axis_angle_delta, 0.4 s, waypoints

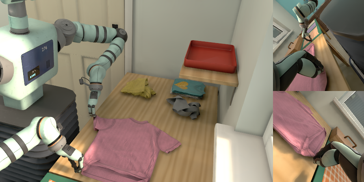R 347 -196 28, 0 -1 -100, 100 0 0, 0, tips 12 37 104, 17 44 105, 3 43 105. L 275 90 57, 0 0 -100, -31 95 0, 0, tips 13 -38 102, 18 -45 104, 4 -45 104. Base. Camera 719 -689 723, -24 82 -52, 95 30 2

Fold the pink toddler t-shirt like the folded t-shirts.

right position: 0.1 0.2 0.2; rotation: 0.00 0.02 1.00 3.5; thumb: 0.1 0.1 -0.1; index: 0.0 -0.2 -0.1; middle: 0.0 0.1 -0.1
left position: 0.0 0.0 0.0; thumb: 0.1 -0.7 -0.3; index: -0.1 0.7 -0.3; middle: 0.0 0.2 -0.1
base: 0.0 0.0 0.0
